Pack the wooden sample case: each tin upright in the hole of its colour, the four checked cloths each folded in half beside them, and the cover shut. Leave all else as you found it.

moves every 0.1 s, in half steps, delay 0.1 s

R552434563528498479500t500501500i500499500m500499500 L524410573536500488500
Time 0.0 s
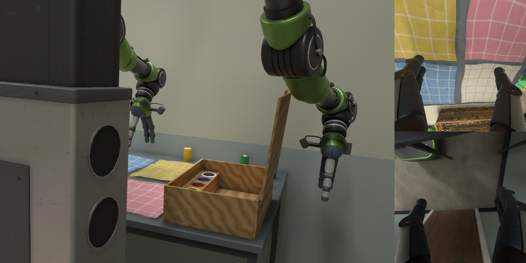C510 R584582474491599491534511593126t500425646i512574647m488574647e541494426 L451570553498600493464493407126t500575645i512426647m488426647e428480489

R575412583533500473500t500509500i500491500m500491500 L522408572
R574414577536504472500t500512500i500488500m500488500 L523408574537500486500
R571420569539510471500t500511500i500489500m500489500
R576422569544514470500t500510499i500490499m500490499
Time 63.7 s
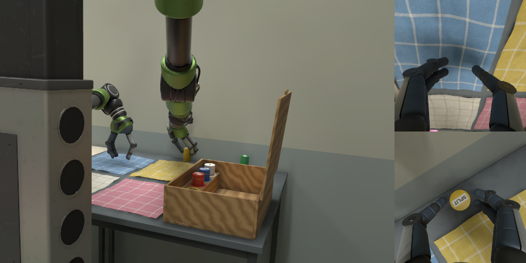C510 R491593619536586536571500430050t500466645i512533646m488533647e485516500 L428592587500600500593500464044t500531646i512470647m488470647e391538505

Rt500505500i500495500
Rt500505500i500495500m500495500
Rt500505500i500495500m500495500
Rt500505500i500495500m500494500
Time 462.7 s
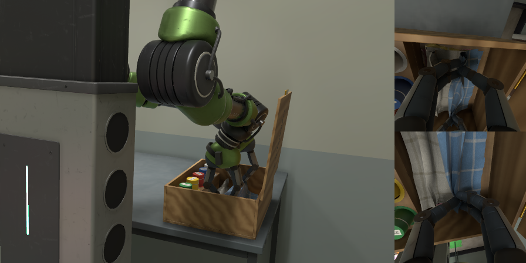C510 R519587467510599496594489468000t500490641i512502644m488502645e487508383 L535587512510599497594489468000t500506641i512493645m488495645e436508474

R492508498503500504500
hold
R497504496 L496500495
hold
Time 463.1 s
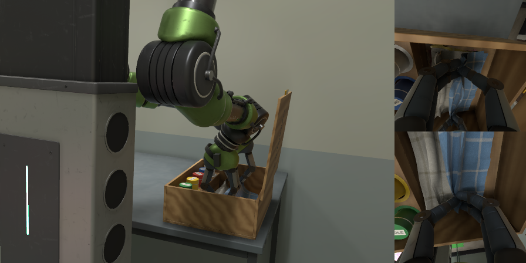C510 R518588468508600497594492468000t500490641i512502644m488502645e487508383 L534588512509600497594491468000t500506641i512493645m488495645e436509474

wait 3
L497502494
hold
hold
L496500495
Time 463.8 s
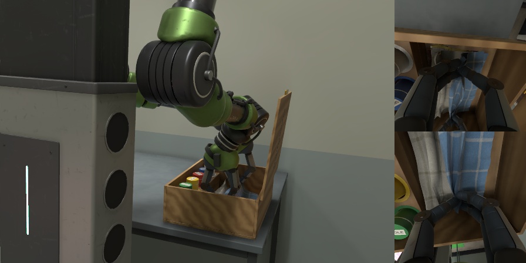C510 R518588468508600498594492468000t500490641i512502644m488502645e487508383 L534588512509600497594491468000t500506641i512493645m488495645e436509474

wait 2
R497500496 L495498497501502503500
R495498497499500502500 L492496498
R492496498500500504500 L491494500502502505500
R491494500502500505500 L489492499502500508500
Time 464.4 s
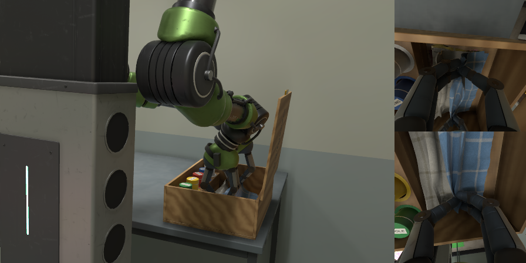C510 R517588468507600497594492468000t500490641i512502644m488502645e487508383 L533588512507600498594493467000t500506641i512493645m488495645e436509474

R489492499503502506500 L488490500502500508500
R489492499503502506500 L488488500502502508500
R490494497503500506500 L489490499502502508500
R493496496502500505500 L491492500
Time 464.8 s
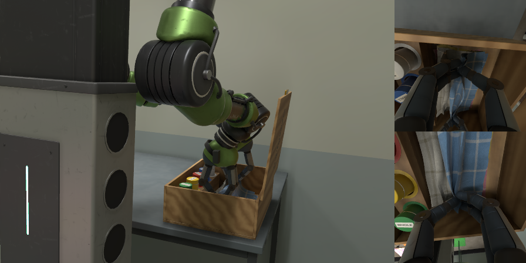C510 R516586468503600499594496467000t500490641i512502644m488502645e486508383 L531586513502600499594497467000t500506641i512493645m488495645e436508474

hold
L495498497
L496500495
hold
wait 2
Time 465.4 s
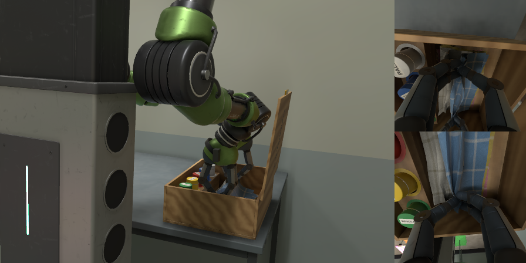C510 R516585468502600499594498467000t500490641i512502644m488502645e486508383 L531586513501600499594499467000t500506641i512493645m488495645e436508474

hold
L497500496
L497498496
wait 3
Rt500515493i500487494
Rt500509496i500495497m500493496 Lt500492496i500509495m500507496
Rt500497501i500509501m500508500 Lt500506501i500496499m500494500
Rt500488504i500519503m500518502 Lt500515504i500486501m500485502
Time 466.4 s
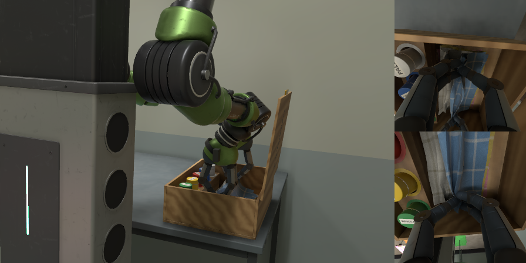C510 R516585468502600499594498467000t500490642i512502644m488503645e486508384 L531585513501600499594499467000t500506641i512493645m488494645e436508474

Rt500486504i500520503m500519502 Lt500517504i500485501m500484502
Ri500513502 Li500488502
Rt500496501m500506501 Lt500505501i500495501m500495501
hold
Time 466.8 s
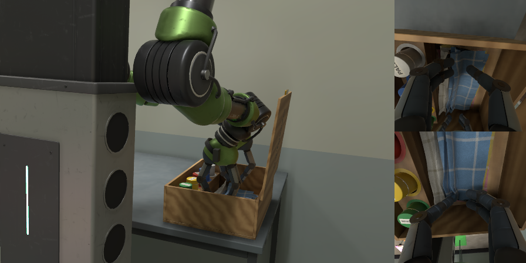C510 R516585468502600499594498467027t500477645i512521647m488521646e486508384 L531585513501600499594499467026t500522645i512479646m488479647e436508474

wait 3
R499498497 L497496496
R499486497e532504545 L497482496e543454538
R497468496e532486545 L497464496e543436538
R497450496e532472545 L499444497e541422537
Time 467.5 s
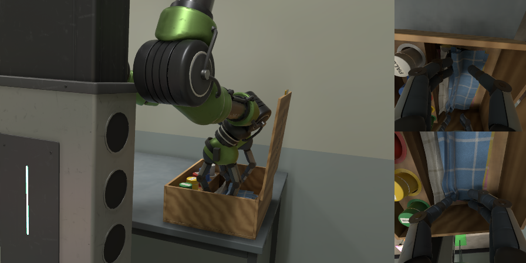C510 R516584468502600499594498467028t500477646i512522647m488522647e486506383 L531584513501600499594499467028t500523645i512478647m488478647e436506474

R497442496e531468543 L502432497e541420537
R497442496e530468544 L502432497e541420537
R497452496e532470545 L500444496e543418538
R498472495e533480548 L499464497e547426540
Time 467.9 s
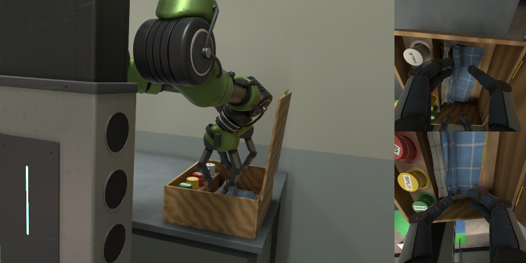C510 R516574468502600499594498467028t500477646i512522647m488522647e486497383 L531574513501600499594499467028t500523645i512478647m488478647e436497474

hold
hold
hold
hold
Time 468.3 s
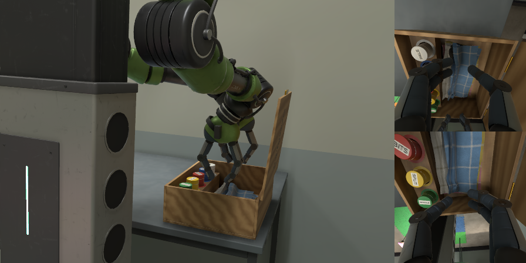C510 R516571468502600499594498467028t500477646i512522647m488522647e486493383 L531571514501600499594499467028t500523645i512478647m488478647e436494474

R497502496
hold
R497502496t500495500i500505500m500505500 L497494496
R497498496499496497500t500486500i500514500m500514500 L489484499501500498500
R497492498499492497500t500479500i500521500m500521500 L482468504500500496500
